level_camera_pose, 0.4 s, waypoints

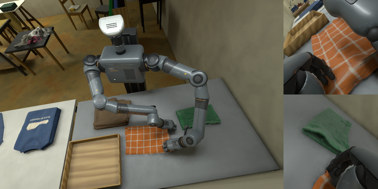R 95 976 349, 0 100 1, 100 0 6, 61, tips 17 8 123, 27 86 125, 6 86 124, -16 86 121. L 104 973 210, -1 100 -1, 100 1 7, 46, tips 17 -16 123, 26 -78 124, 6 -78 125, -15 -78 121. Base. Camera 999, -9 82 56, 99 10 0
R524744337500600501600500506061t500500500i500500500m500500500r500500500 L526743303499600499600501507046t500500500i500500500m500500500r500500500 B500500500

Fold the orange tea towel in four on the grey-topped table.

R524745337500600501600500506061i500499500 L526745303499600499600501507046m500501499
